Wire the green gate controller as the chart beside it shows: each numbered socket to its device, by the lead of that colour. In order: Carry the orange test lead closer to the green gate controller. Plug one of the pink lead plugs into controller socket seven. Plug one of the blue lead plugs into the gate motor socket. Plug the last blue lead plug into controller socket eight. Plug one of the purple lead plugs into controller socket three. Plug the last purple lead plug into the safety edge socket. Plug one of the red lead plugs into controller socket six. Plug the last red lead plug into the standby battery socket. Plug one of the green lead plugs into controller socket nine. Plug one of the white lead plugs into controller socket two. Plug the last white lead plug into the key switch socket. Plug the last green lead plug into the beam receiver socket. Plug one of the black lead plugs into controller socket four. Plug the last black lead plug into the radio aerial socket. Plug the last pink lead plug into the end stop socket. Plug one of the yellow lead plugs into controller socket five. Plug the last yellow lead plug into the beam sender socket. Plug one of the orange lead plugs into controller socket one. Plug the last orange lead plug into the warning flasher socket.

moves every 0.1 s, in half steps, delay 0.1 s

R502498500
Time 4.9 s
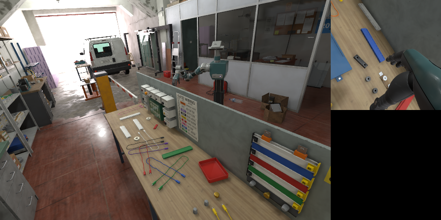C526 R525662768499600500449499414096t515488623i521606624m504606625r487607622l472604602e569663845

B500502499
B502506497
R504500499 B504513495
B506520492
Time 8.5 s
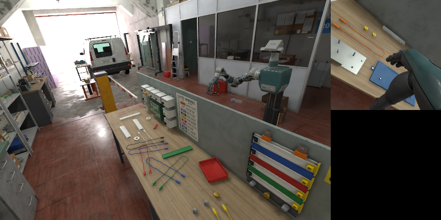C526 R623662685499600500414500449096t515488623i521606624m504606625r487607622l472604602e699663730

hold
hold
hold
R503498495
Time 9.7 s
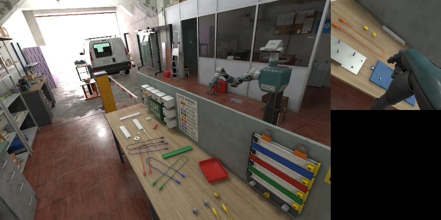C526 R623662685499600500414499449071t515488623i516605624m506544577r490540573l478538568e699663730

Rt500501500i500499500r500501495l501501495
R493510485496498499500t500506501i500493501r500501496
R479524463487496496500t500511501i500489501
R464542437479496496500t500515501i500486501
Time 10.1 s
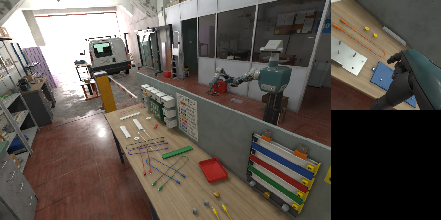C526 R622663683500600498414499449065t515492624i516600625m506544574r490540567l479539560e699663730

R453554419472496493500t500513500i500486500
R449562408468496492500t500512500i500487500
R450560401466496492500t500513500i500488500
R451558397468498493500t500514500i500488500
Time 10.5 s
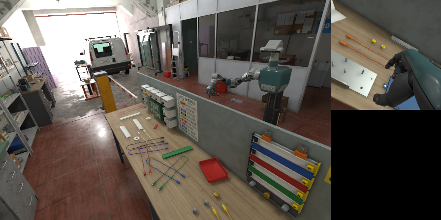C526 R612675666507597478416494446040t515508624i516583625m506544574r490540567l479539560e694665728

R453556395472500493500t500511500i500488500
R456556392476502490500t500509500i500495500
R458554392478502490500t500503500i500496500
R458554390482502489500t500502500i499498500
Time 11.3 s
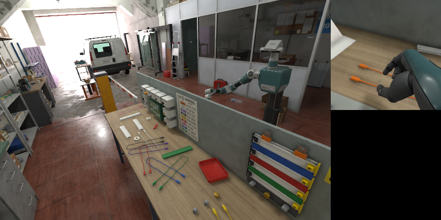C526 R594698621523585452414495449008t516530623i517562624m506544573r490540566l479539559e671675705

R469548404498500486500m500500501l500500501
R476538423498500490500
R482526446499500492500
R491514471
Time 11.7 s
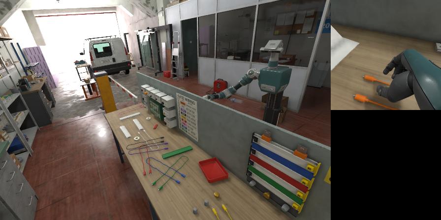C526 R587708603531581451414502450016t515525624i516568625m506544574r490540566l479539559e662680686

hold
R504498497
hold
hold
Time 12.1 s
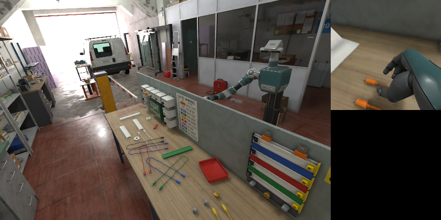C526 R586709600532581451414503450016t515525624i516569625m506544574r490540566l479539559e661680682

hold
hold
R504498499
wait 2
R511520480500498500500t500502500i500499500
R517546460t500504499i500497499
R520562452500496500500t501514497i501487497m500500498r500500498l500500498
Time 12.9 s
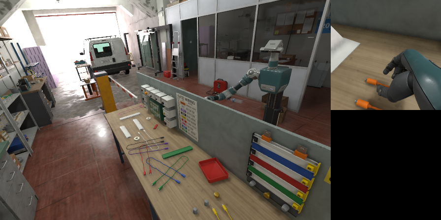C526 R587712598533581451414503449015t515526624i516568625m506544574r490540566l479539559e661681681

R517560460t500504499i500497499m500500499r500500501l501500500
R512538477500498500500t501511497i501490497m500500498r500500499l500500499
Rt499493502i499506502m500500501r500500501l500500501
hold
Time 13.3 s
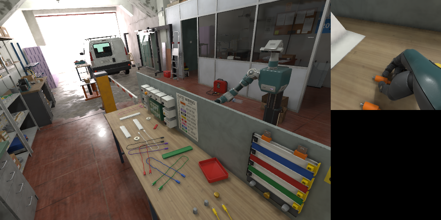C526 R590722591534581451415504447001t516535622i516559623m506544572r490540565l479539559e663684674

Rt499491502i499508502m500500502
Rt500497501i499503501
Rt500499500
hold
R502500500
R502502500i500499499
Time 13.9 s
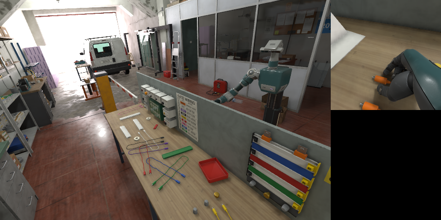C526 R590722591534581451415504447013t515527624i515567626m506544574r490540566l478539559e663684674

R504502499
hold
R504502499
R502502500
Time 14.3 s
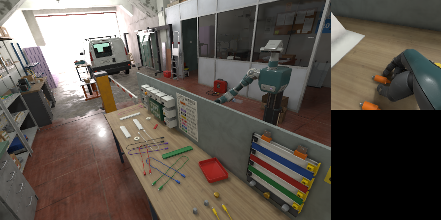C526 R590722591534581451415504447012t515527624i515566625m506544574r490540566l478539559e663685674

R502502500
hold
R504502499i500501501
hold
Ri499502501
hold
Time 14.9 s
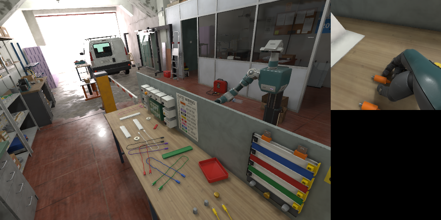C526 R590722591533581451415503448012t515527624i515565625m506544574r490540566l478539559e663685674

Ri499503500
R504502499t500505500i500495500
hold
Rt500505500
R504502499502500500500t500505500i500494500
Rt500504500i500494500
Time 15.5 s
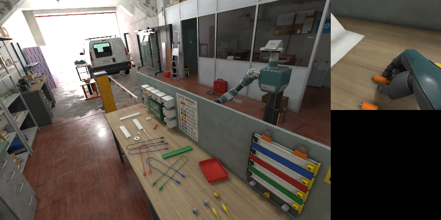C526 R590722591533581451415503448006t515532624i515562626m506544574r490540566l478539559e663685674

Rt500502500i501493500
R506502501t500503499i501495498
Rt501508497i502491496m500500498r500500498l501500498
Rt501513496i502488495m500500497r500500497
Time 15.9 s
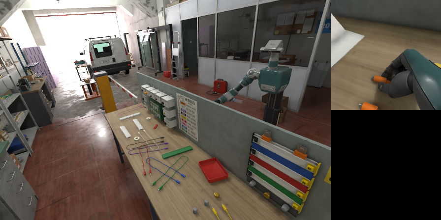C526 R590722591533581451415503448003t515533625i516559627m506544574r490540566l478539559e663684674

R504500499i501489496m500500497l501500497
Rt501508498i501493498m500500497r500500497
Rt501509497i501492497m500500497r500500497l501500498
Rt502510497i502490497m500500497r500500497l500500498
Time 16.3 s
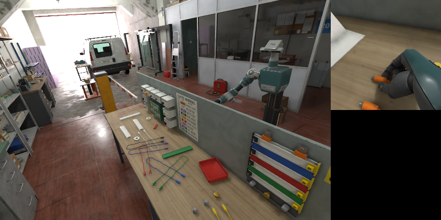C526 R590723591533581452415504448002t515534624i516558625m506544571r490540563l479539556e663685674

Rt502512496i502489496m500500497r500500497l500500498
Rm500500497l500500498
R500484502t502514495i502486495m500500497r500501497l500501498
R497458509t501510497i501490497m500500497l500501498
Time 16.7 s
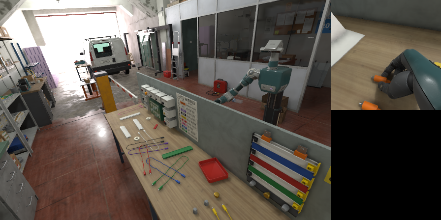C526 R590723591534581452415504448002t515534624i516558625m506544567r490540559l479539554e663685674

R496424513494500499500t501508498i501492498m500500497
R499396514483500495500m500501498r500501499l500501499
R502380512472500491500m500501498
R507376507463500486500t501509497i501491496r499501499l500501499
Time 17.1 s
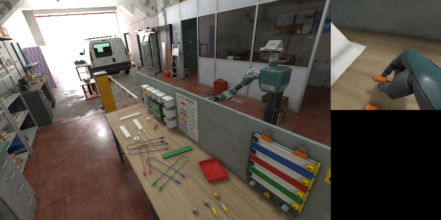C526 R589706594535576445415502448003t515534624i516558626m506545564r490541557l478541552e661682678

R511378504457500485500t501511497i501489496r499501499
R513380502454500484500t502513496i502488496
R513380502454500484500t502515495i502486495r500501499
R514380501455500486500t502517494i502484494
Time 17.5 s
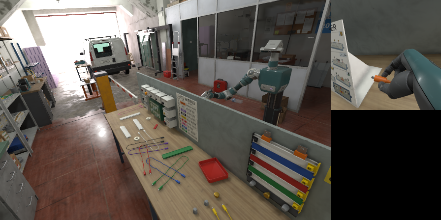C526 R591679594542552426415495448002t515534624i516558626m506545563r490542556l478542551e661681680

R513380502457500487500t503518494i503482493
R513380504459500487500r500501500
R513378504461500487500
R513380506461500487500
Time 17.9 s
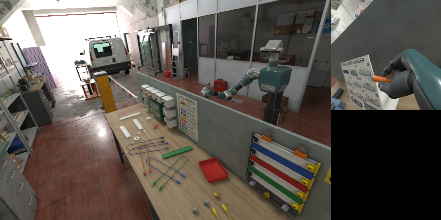C526 R593653595546523414414488451002t515535624i518558626m506545563r490543556l478542551e661682678

R513380506463500488500t502515495i500485494
R513380504463500488500t503513496i500487495
R513378504466502490500t502508498i499492497
R513378506468502490500
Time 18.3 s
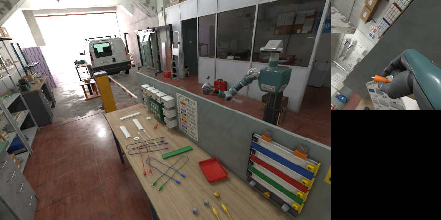C526 R595627596546496412412483455002t515534624i517558626m506545563r490543556l478542551e659682673

R514378508470500491500
R512378508472500491500i501492498
R512378508472502493500
R512378510474502492500
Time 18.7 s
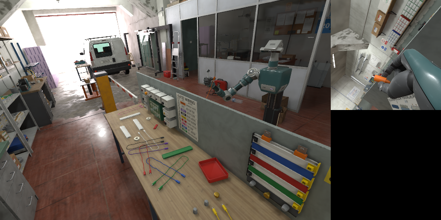C526 R597601598545474414411480459003t516534624i516559626m507545563r490543556l478542551e655678668

R514378510477502494500
R512378512481502493500
R514376512483502495500
R515376514485502497500
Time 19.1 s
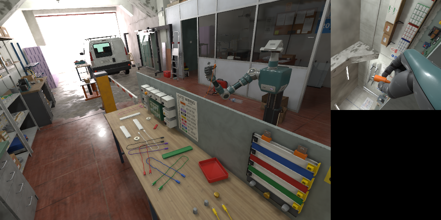C526 R599575600542459419409478464003t516534624i516559626m507545563r490543556l478542551e648670664

R515376514487502496500
R517376515489502498500
R524378520492502499500
R537384526494504499500
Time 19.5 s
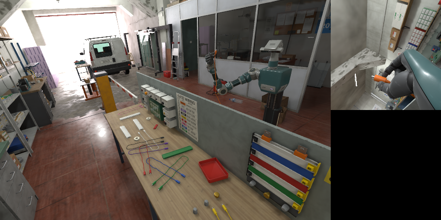C526 R602549604541451423409477466003t516534624i516559626m507545563r490543556l478542551e640656662

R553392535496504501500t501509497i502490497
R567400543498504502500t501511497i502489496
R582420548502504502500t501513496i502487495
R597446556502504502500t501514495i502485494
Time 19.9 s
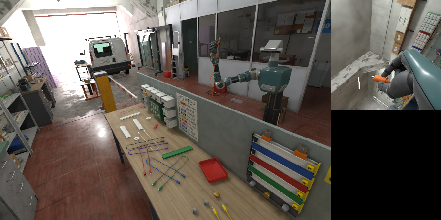C526 R612527612539450423408475469002t516534624i516558626m507545563r490543556l478542551e635640666

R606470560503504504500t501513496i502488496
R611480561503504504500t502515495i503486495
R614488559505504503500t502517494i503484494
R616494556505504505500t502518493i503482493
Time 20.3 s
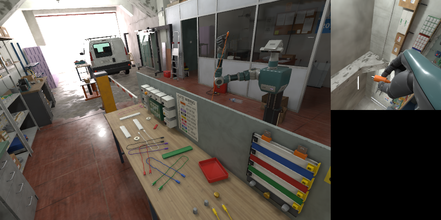C526 R634521625537452421407475472002t516534624i517558626m507545563r490543556l478542551e635634677

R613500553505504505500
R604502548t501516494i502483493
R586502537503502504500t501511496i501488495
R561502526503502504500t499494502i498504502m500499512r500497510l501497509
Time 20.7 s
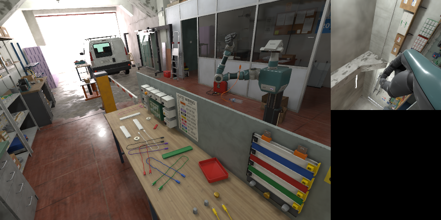C526 R655521636536455418407473474000t516541622i518551623m507545563r490543556l478542551e638630689

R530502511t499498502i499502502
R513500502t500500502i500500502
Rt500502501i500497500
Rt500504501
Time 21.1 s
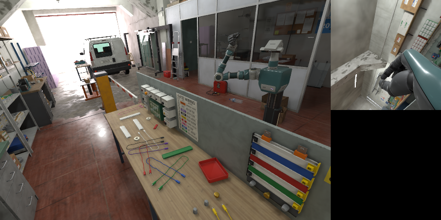C526 R661522638536456418407472474000t515539624i517553626m507544574r490540566l479538560e640628693

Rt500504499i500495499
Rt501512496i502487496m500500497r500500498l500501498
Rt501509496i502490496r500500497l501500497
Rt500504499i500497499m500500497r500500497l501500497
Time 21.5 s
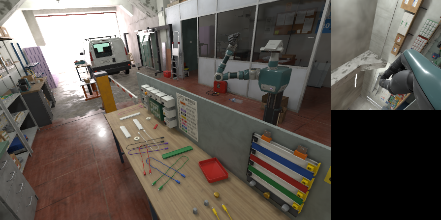C526 R661522639536456418407472474000t515540625i517550625m507544573r490540565l479539559e640628693

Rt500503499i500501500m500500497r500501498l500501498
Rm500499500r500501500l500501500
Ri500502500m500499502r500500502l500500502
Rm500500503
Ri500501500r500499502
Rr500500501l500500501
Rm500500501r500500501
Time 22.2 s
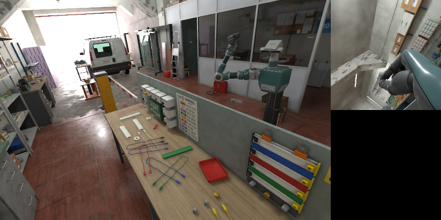C526 R661522639536456418407472474000t514538625i517550625m507544573r490540565l479539559e640628693

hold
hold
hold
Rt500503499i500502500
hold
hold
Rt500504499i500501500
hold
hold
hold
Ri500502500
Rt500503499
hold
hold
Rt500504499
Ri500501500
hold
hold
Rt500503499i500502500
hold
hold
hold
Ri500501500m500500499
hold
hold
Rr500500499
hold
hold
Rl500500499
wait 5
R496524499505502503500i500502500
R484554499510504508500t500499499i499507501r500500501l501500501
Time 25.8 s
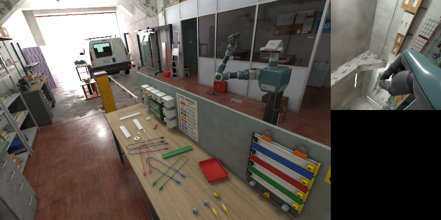C526 R661522639536456418407472474000t514538625i518550625m507544573r490540564l478539558e640628693

R471584499516506511500t500490500i498515502m500500501
R465602498521506515500t500485500i498521501l500500501e515598483
R463612497525508516500t500487500r500500501e520598478
R464612494529508515500i499510498e525590481
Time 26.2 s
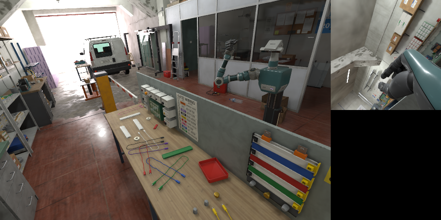C526 R655538638536468412409468475007t514530625i516561628m507544574r490540565l479539559e642643692

R467612496533506514500t500498500e528578489
R469612495535504514500e531568494
R469612495537504512500e535560504
R469612495541506511500e534550508
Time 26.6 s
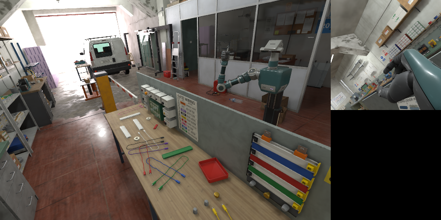C526 R646563637533491406411465472018t514523625i515570626m507544574r490540566l478539559e648660689

R471612495545504510500t501501500
R472612493545504510500
R475612494546504510500
R477614494548504510500
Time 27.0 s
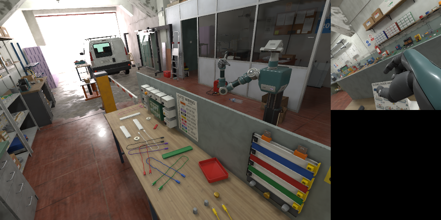C526 R639588637530521407412468464018t515524625i515571626m507544574r490540566l478539559e655669691

R477614494550504509500e533518527
R475614494550502507500e531514525
R475614496550502507500e531512527
R476614500550502507500e541504548
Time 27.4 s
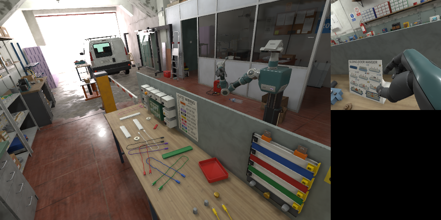C526 R633613636525554420413476457018t515524625i515571626m507544574r490540566l478539559e662674697

R478614502548504508500e547496559
R476614504546502506500
R475614507544502506500
R473614507540500505500
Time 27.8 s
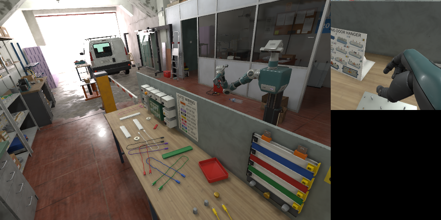C526 R627639638521579442413488452018t515524625i515571626m507544574r490540566l478539559e671674706

R477606508534500506500
R479594510527500505500
R483572509521500504500
R489548508515500503500
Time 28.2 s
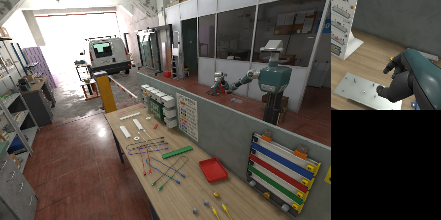C526 R621662640518591464414497450018t515524625i515571626m507544574r490540566l478539559e677676710

R496524503
hold
hold
hold
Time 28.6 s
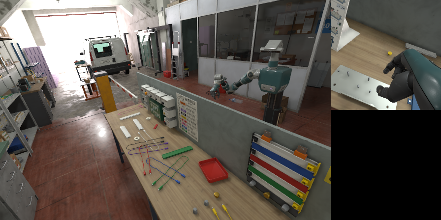C526 R619669642517594470414500450018t515524625i515571626m507544574r490540566l478539559e679677711

hold
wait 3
R500506520505504493500
R492516544508510486500
R481528566515518481500
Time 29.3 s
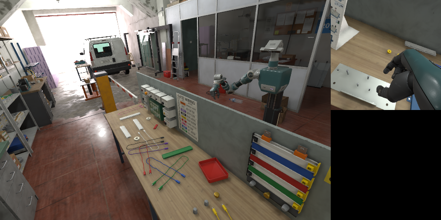C526 R619670644519594472413503451018t515524625i515571626m507544574r490540566l478539559e679676711

R473536578520524478500
R472536580523526482500
R474532572520526488500
R481522554517520495500
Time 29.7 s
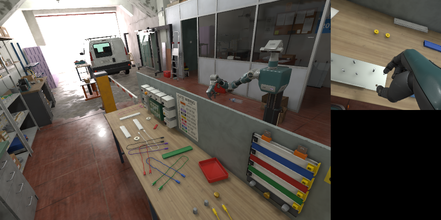C526 R613677661528594480408521468018t515524625i515571626m507544574r490540566l478539559e680672716

R488514537512514498500
R495504519
R499500506
hold
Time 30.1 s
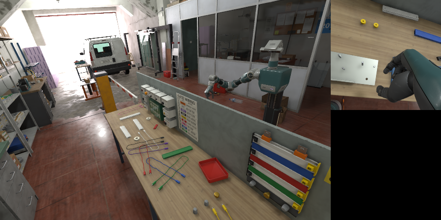C526 R610680668529594484406525478018t515524625i515571626m507544574r490540566l478539559e681670718

hold
hold
B498504500
B494510500
B488519500
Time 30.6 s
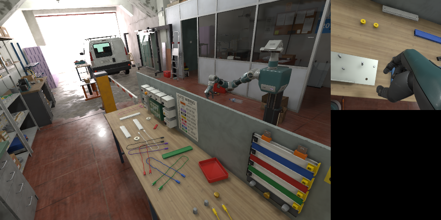C526 R610680667529594484406525478018t515524625i515571626m507544574r490540566l478539559e681670718

B483527500
B479534500
B475540500
R502500500 B472546500
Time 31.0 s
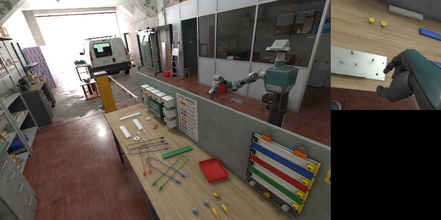C526 R623680661528594484406524478018t515524625i515571626m507544574r490540566l478539559e692670713

B469551500
B467555499
B464558499
B463560500
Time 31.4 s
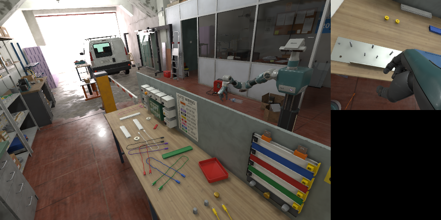C526 R646680649528594484406525478018t515524625i515571626m507544574r490540566l478539559e713670701

B462561500
B462562500
B462561500
B463559500
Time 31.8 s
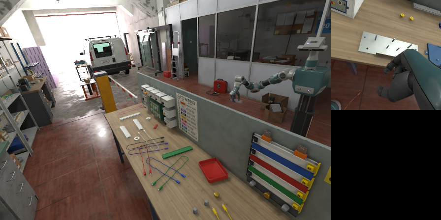C526 R673680635528594484406525478018t515524625i515571626m507544574r490540566l478539559e740670687

B465557500
B468553500
B470549500
B473543500
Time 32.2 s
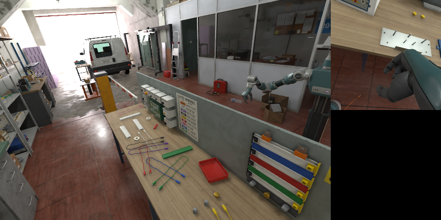C526 R697680621528595484406524478018t515524625i515571626m507544574r490540566l478539559e765670673

B477537500
B482530500
B486524500
B490516500
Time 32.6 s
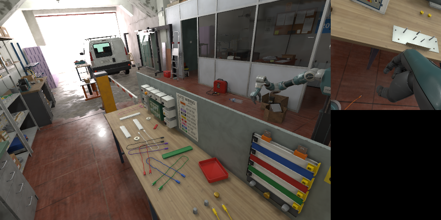C526 R712680613528595484406524478018t515524625i515571626m507544574r490540566l478539559e782670664

B495508500
hold
hold
hold
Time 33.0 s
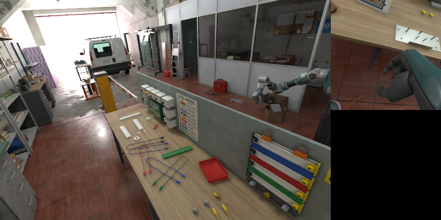C526 R715680612528594484406524478018t515524625i515571626m507544574r490540566l478539559e786670662

hold
hold
hold
hold
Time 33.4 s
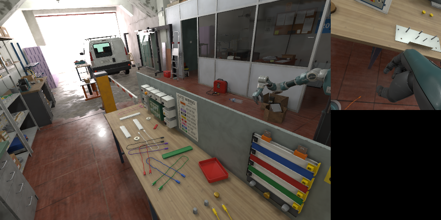C526 R715680611528594484406524478018t515524625i515571626m507544574r490540566l478539559e786670662

hold
R504500499
R504506499e500510500
R504516497e500518500
R502526498e500528500
